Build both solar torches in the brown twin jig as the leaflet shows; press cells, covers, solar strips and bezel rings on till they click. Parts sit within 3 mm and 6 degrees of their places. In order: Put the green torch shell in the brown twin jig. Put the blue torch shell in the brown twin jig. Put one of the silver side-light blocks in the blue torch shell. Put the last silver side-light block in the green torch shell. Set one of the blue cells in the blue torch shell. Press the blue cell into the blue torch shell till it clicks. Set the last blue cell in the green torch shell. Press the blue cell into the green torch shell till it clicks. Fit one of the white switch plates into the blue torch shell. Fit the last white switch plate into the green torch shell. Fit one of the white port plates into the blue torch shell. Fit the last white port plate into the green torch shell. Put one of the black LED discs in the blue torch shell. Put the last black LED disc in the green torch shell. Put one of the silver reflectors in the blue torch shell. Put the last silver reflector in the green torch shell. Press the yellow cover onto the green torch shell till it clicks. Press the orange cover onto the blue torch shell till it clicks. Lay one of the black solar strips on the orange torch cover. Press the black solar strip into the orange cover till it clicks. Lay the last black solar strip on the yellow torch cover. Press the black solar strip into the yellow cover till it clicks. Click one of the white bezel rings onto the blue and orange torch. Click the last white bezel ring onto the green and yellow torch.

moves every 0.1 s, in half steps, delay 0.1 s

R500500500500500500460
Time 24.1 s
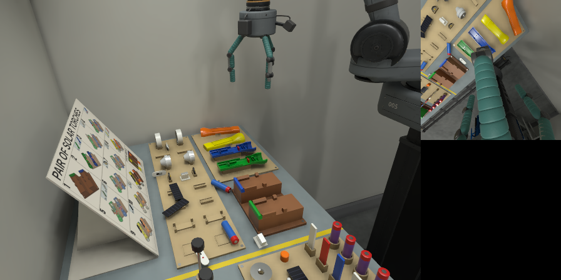C529 R532564454500600500471500596128e575464424

R498500490500496500460
R495502472500488500460
R493502446500478500460
R489502421500468500460
R487504399500458500461
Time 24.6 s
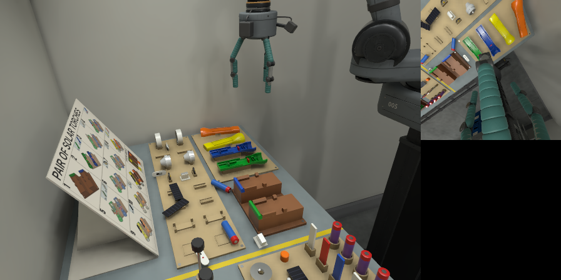C529 R531564446500600500459500591103e575463420

R489506384500452500500
R495504381500450500500
R502504380498450500500
R509504381498450500500
R515506382498450500500
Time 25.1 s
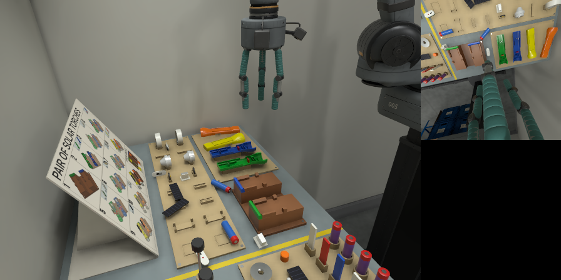C529 R530566414500600500423500563068e579462405

R520506387498452500500
R523504397498456500500
R521502419500464500500
R513502445500474500500
R507502470498486498500
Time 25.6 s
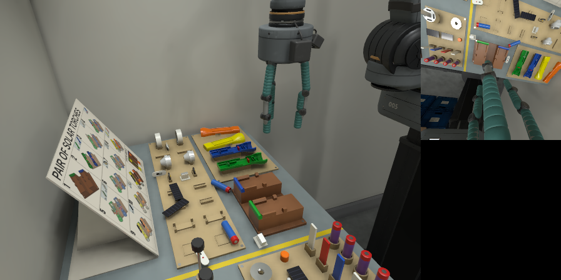C529 R535567387500600501404499527068e584461393

hold
R500500500
hold
hold
B500496500
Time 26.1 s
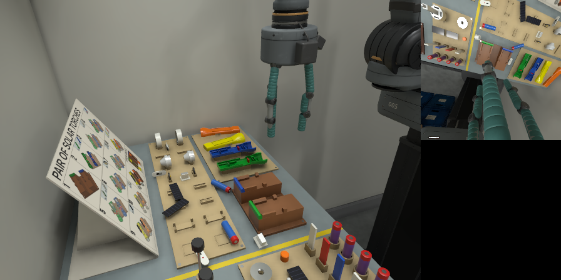C529 R535567385500600500403500524068e584461392

B500485500
B500471500
B499458500
B499448501
B500443501
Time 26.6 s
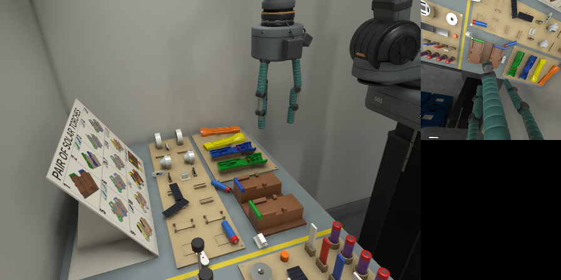C529 R531567398500600500403500524068e581461403

B499441501
B499444500
B499450500
B499459500
B500471500
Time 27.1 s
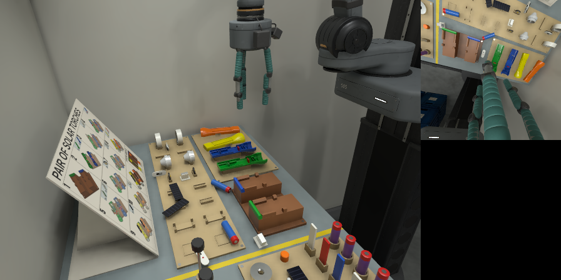C529 R522567428500600500403501524068e572461432

B500486500
hold
hold
hold
hold
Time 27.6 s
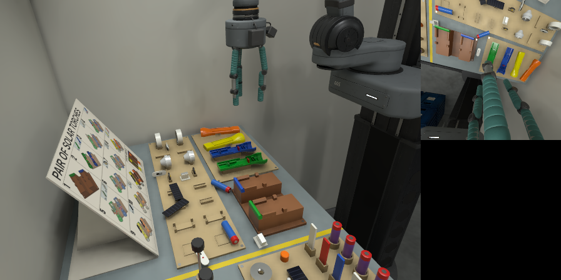C529 R521567432500600500403500524068e569461440

hold
hold
hold
R500502500
R500510500e500510500
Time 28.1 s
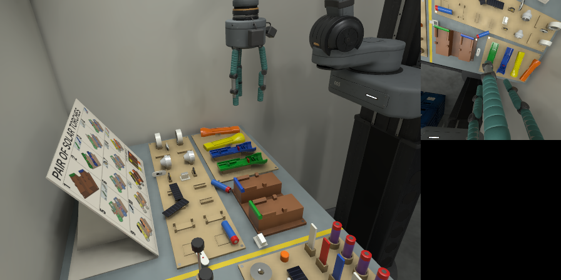C529 R521567432500600500403500524068e569461440

R500522500e500524500
R500536500e500536500
R500546500e498542498
R500552500e494544499
R500546500e496542501
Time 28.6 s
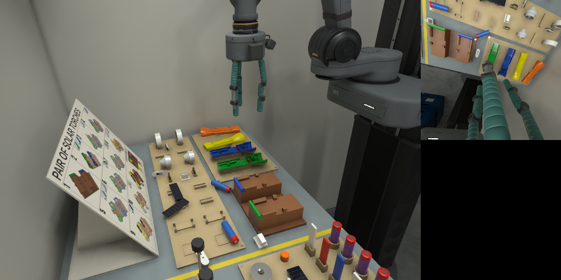C529 R521576432500600500403500524068e569468440

R500540500e500540500
R500538500e502540500
R500540500e502540500
R500540500e500540500
R500540500e500540500
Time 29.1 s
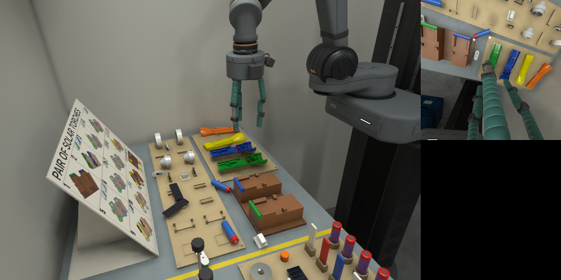C529 R521588432500600500403500524068e568480439

R500540500e500540500
R500532500e504540501
R500520500e509532503
hold
hold
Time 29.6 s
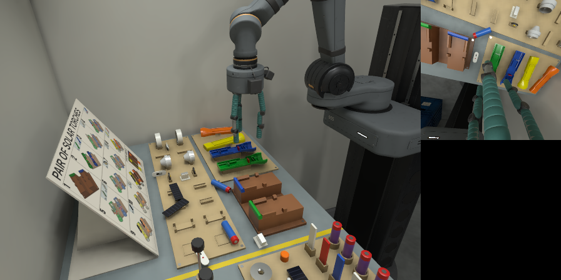C529 R521596432500600500403500524068e569490440

hold
hold
hold
R498518500
R496538503
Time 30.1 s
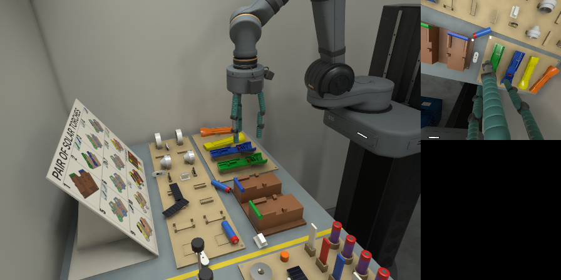C529 R521597432500600500403500524068e569490440

R495562505
R493576507
R495566505
R496544503
R498522502500500502500
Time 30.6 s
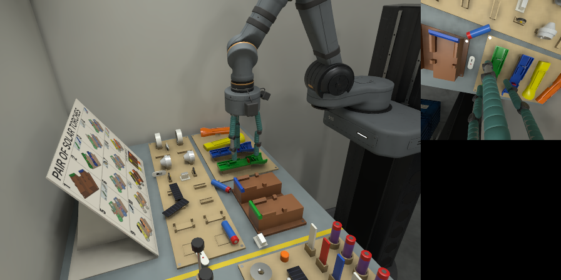C529 R519613434501600500403501524068e557493438

hold
R500500500
hold
hold
R500506498
R498514498
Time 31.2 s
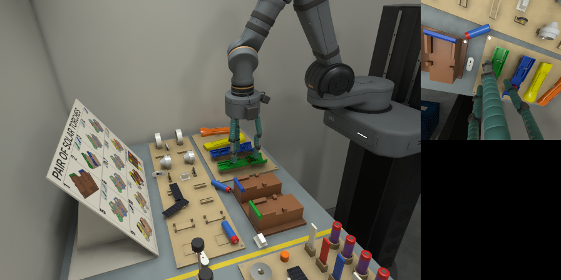C529 R519615434500600500403500524068e555494438

R498522498
R498526498
R498522500
R498514500
R500508500
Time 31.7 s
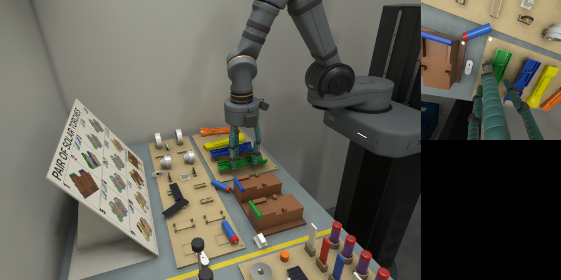C529 R519621433500600500403500524068e550497437

hold
hold
R500500500500500500482
hold
hold
hold
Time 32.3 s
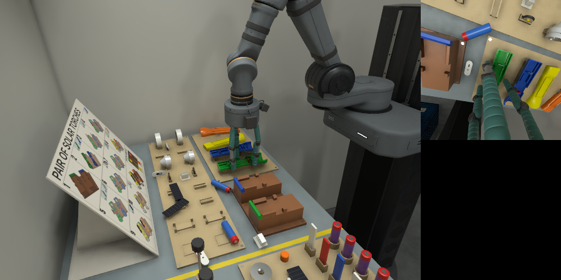C529 R519621433500600500403500524064e549497437

hold
hold
hold
hold
R500492500
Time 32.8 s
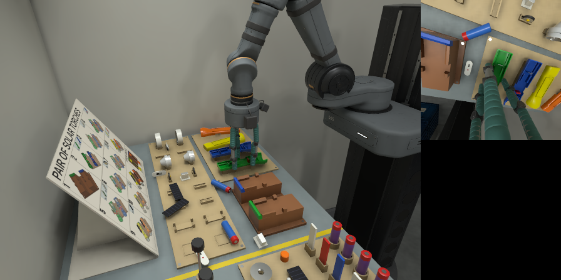C529 R519621433500600500403500524055e549497437

R502482500
R503468493
R507458483
R516456459
R526464435
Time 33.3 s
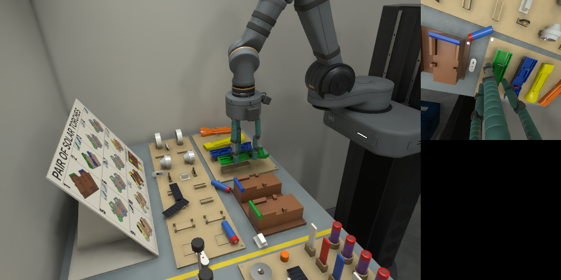C529 R520613431500600500403500524054e555494437

R536478411
R542488396
R545492389500498500500
R544492387
R545492389
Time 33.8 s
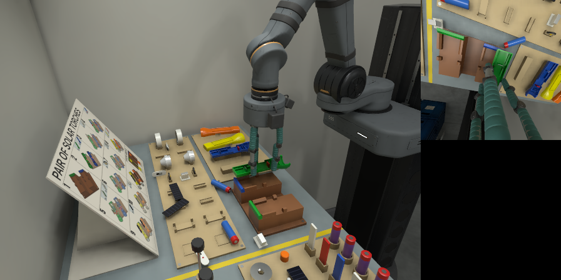C529 R530608404500600501403499523054e566492424

R543494394
R537500407
R530508426
R519514456
R507516481
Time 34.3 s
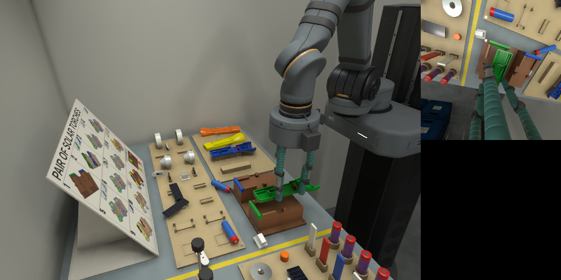C529 R540608380500600501403499523054e572494409

R501510494
R500502498
hold
hold
hold
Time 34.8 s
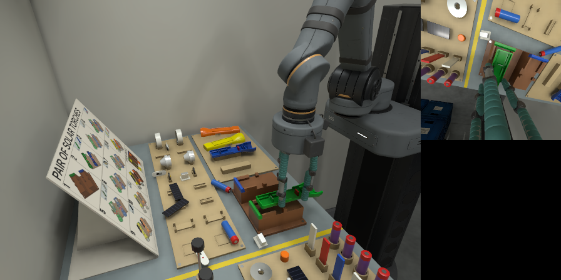C529 R541610378500600500403500523054e571495406

R498504502
R497506505500502500500
R497508505
R498508502
R500510500
R502510500
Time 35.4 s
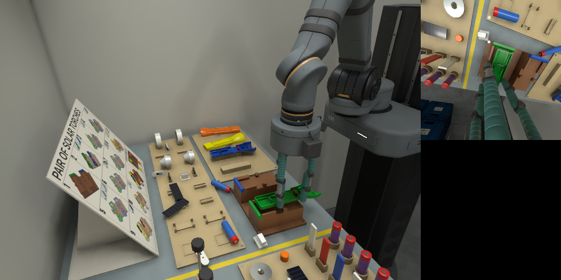C529 R540612379500600500403500524054e570495406

R502510500
R500508500
R500508500
R500508500
hold
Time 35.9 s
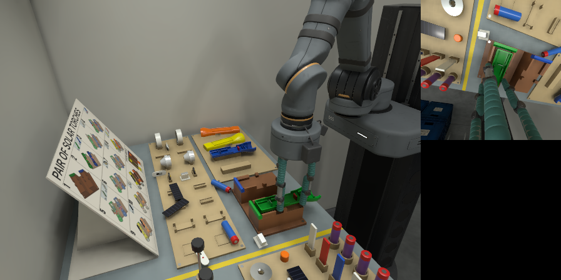C529 R540614379500600500403500524054e569496404

hold
hold
hold
R498500500500500500510
R498500500500500500507
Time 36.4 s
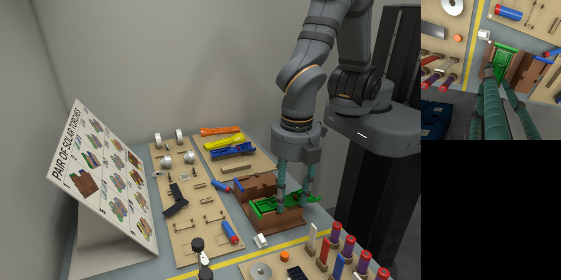C529 R540615379500600500403500524054e569496404

hold
R500500500
hold
hold
R500492500
R499482504
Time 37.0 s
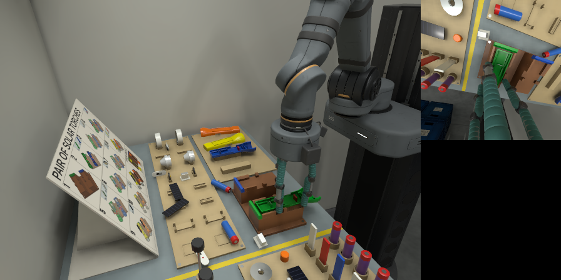C529 R540615379500600500403500524062e569496404

R493476519
R486476539500500500506
R476486565
R466496587
R460502602502500498500
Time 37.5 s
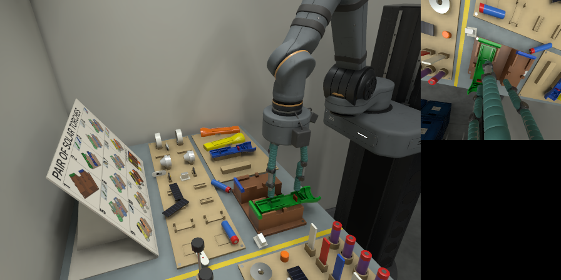C529 R536610390500600500403500524068e570494412

R461504606e478498552
R461506608
R461508606
R459508608
R459506608
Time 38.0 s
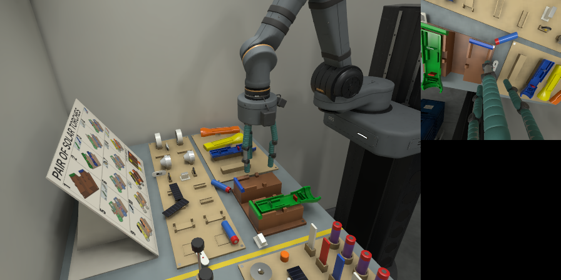C529 R526611419501600500403501523068e563493428

R459506608
R461506606
R463508597
R467508584502500502500
R477508558
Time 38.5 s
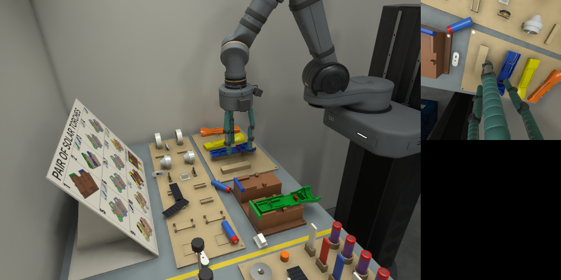C529 R515613447501600500403501523068e553495445

R487508534
R494504515
R499500504502500500500
hold
hold
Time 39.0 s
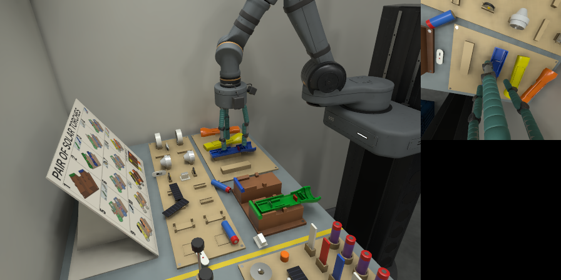C529 R513614454501600501403501523068e550496450

hold
hold
R500508498
R500514498
R502522498
R502526500
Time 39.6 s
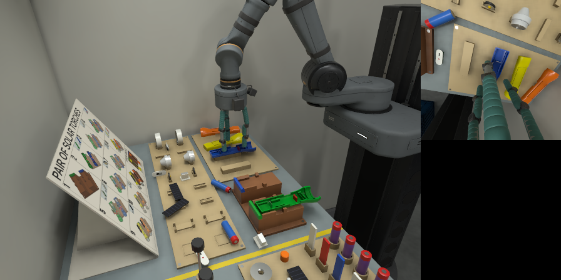C529 R513616453501600501403501523068e549496450

R500524500
R500516500
hold
hold
R500500500500500500482
